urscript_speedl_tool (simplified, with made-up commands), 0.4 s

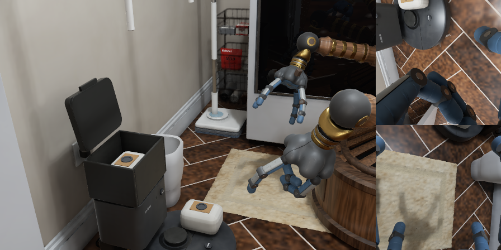R 312 633 1400, -44 81 -39, -59 6 80, 195, tips 0 -110 179, 109 0 179, 0 109 179, -109 0 179. L 212 597 854, -40 87 28, 88 28 37, 148, tips 0 83 179, -26 0 113, 0 -85 179, 9 0 147. Camera 1013, -2 44 90, 100 4 0

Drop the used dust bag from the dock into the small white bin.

right: speedl(in_tool([0.000, 0.000, 0.000, 0.00, 0.00, 0.00]), a=5)
right: rq_move(0)
right: set_thumb([0.000, 0.000, 0.000])
right: set_index([0.000, 0.000, 0.000])
right: set_middle([0.000, 0.000, 0.000])
right: set_ring([0.000, 0.000, 0.000])
left: speedl(in_tool([0.158, -0.140, 0.040, 0.07, -0.42, -0.05]), a=5)
left: rq_move(63)
left: set_thumb([0.000, 0.000, 0.000])
left: set_index([0.000, 0.000, 0.000])
left: set_middle([0.000, 0.000, 0.000])
left: set_ring([0.014, 0.000, -0.021])
